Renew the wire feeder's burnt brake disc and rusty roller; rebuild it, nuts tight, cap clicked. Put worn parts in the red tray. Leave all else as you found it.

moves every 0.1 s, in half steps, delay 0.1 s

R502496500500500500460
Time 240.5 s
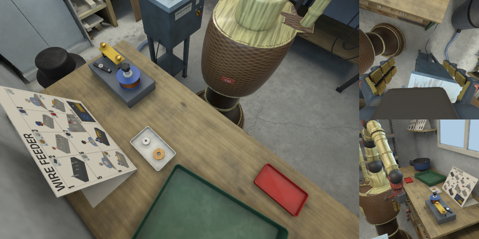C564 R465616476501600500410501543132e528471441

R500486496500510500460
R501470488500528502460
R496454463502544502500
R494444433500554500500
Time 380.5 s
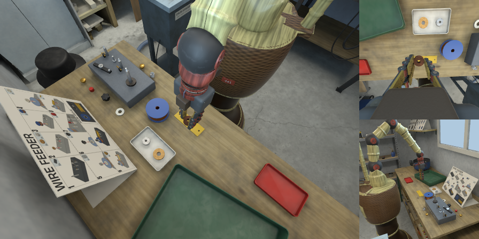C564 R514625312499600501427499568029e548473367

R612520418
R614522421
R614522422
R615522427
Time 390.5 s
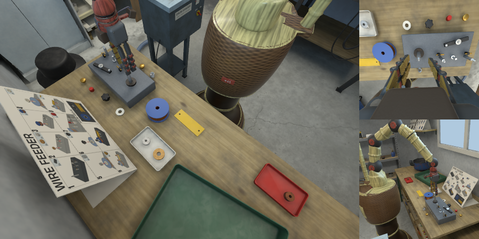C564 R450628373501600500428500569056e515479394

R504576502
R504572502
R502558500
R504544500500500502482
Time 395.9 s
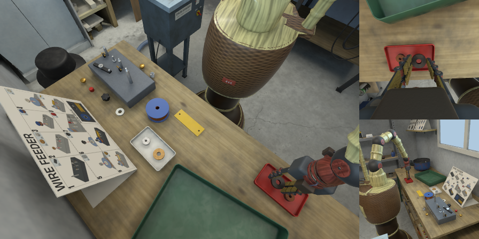C564 R590653269500600501427499568043e584499332

hold
hold
hold
hold
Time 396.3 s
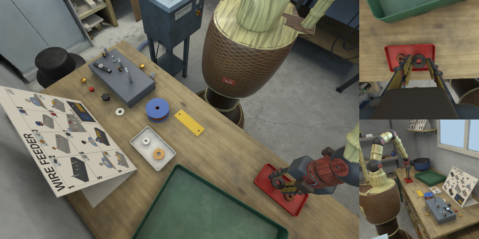C564 R590653269500600500427500568043e584499332

R496496504
hold
hold
hold
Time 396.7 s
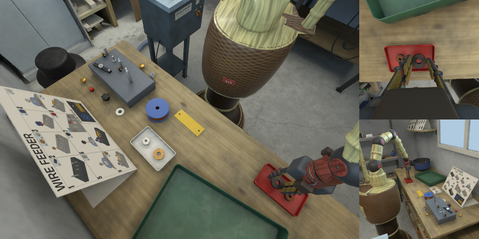C564 R590653269500600500427500568043e584499332

R500508504
R500522504
R500536504
R500538500
R500530502
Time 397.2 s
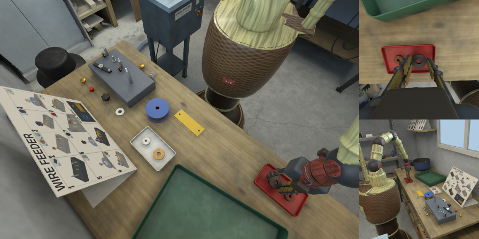C564 R590658269500600501427500568043e584502330

R500520504
R500506502
hold
R500500502
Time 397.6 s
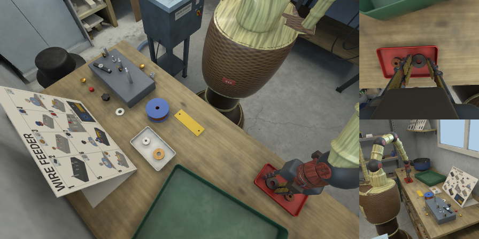C564 R590663269500600500427500568043e585506328

hold
hold
R500496502
hold
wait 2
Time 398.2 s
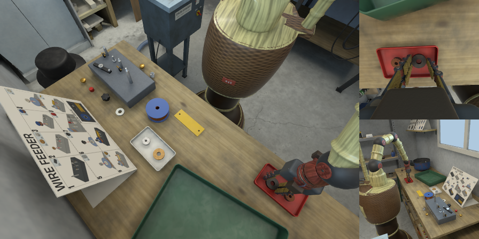C564 R590663269500600500427500568043e585506328

R500496502500500500512
hold
hold
hold
hold
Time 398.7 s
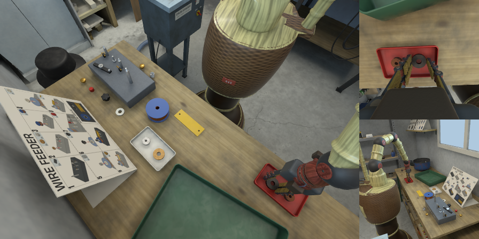C564 R590663269500600501427499568043e585506328

hold
hold
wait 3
R498478504
R496458504498500500500
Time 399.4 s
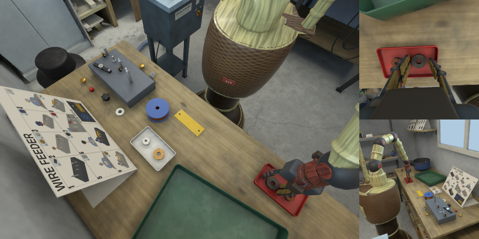C564 R590663269500600501427500568055e585506328

R477434507
R454426515
R419426521
R390436528
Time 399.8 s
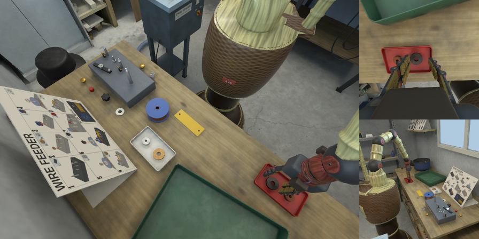C564 R586652270500600499427500568055e582498333

R372448532
R369456533
R367464533
R367468535502502502500
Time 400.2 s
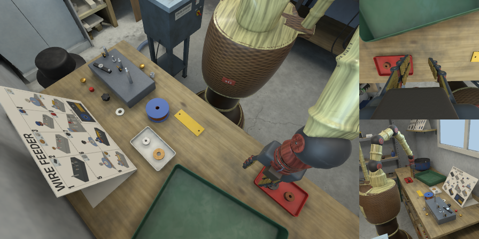C564 R563641276501600499427501568055e569489341

R365474535
R363478535
R363484535
R361490534
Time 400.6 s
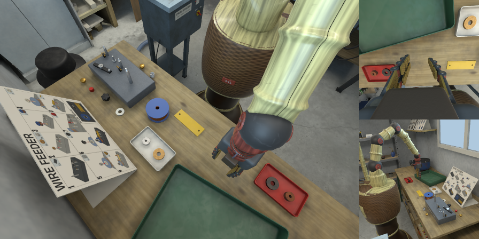C564 R536636282501600499427501569055e555485346

R363498537
R363506535
R365522533
R371540533502502502500
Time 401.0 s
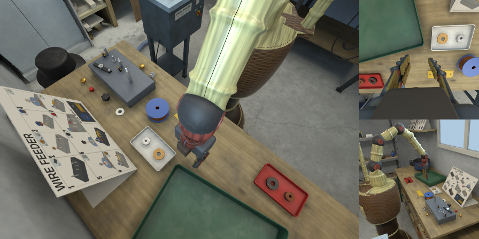C564 R509636289501600499427501569055e541487350

R392562530
R417578523
R450574514500500504500
R477558505
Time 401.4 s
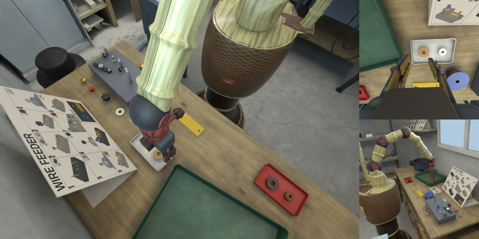C564 R487647294502600500428501570055e527497348

R496530502
hold
hold
hold
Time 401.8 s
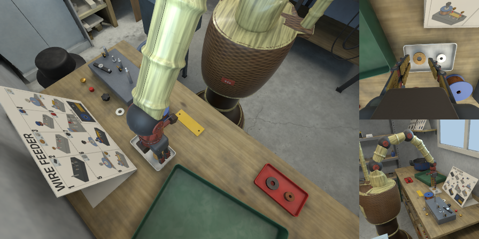C564 R484655295500600500428500570055e524503346

R502498502
hold
hold
R504496500
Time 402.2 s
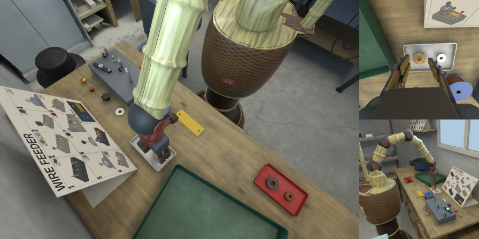C564 R484655295500600500428500570055e524503346

hold
hold
hold
R500506504
R497514508
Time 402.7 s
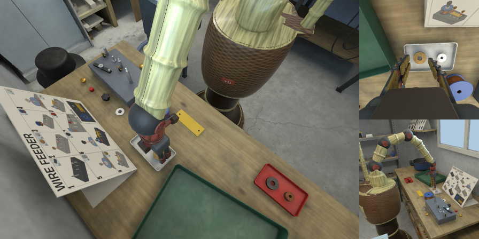C564 R484655295500600500428500569055e524503346

R497522508
R500524504
R502524502
R502520500500500500484
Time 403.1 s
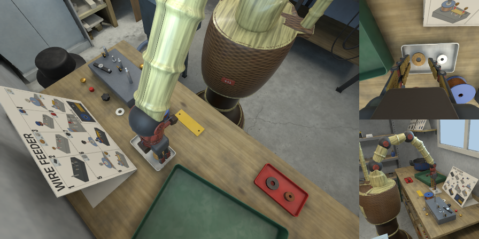C564 R484660295500600500428500570055e522506345

R500510500
R502504502
hold
hold
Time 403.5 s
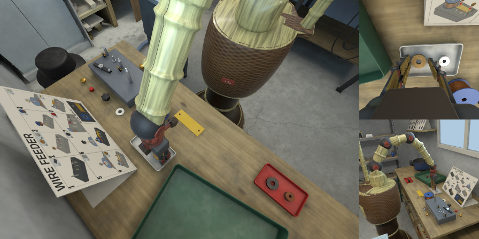C564 R484663295500600500428500570052e522508344

hold
hold
hold
R502496500500500500495
hold
